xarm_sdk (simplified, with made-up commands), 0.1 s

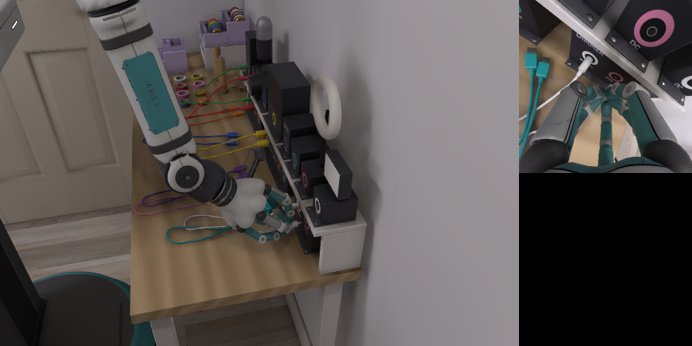R 648 -261 61, 73 2 -69, -19 -95 -23, 10, tips 0 -13 144, 12 -4 143, 7 10 144, -6 12 144, -11 -5 144. Base. Camera 470 -896 682, 16 78 -60, 97 -22 -2
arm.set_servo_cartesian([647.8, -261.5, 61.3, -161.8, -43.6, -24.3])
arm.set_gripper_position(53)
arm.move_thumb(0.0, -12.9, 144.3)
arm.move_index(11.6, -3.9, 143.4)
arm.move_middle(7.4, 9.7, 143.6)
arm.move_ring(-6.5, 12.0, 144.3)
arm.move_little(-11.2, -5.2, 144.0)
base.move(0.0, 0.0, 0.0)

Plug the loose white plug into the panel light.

arm.set_servo_cartesian([651.8, -263.3, 58.3, -161.8, -43.5, -23.8])
arm.set_gripper_position(0)
arm.move_thumb(0.0, -11.2, 143.4)
arm.move_index(10.8, -3.2, 143.0)
arm.move_middle(6.5, 8.4, 143.2)
arm.move_ring(-5.7, 8.4, 142.8)
arm.move_little(-9.0, -2.6, 142.7)
base.move(0.1, 0.0, 0.0)
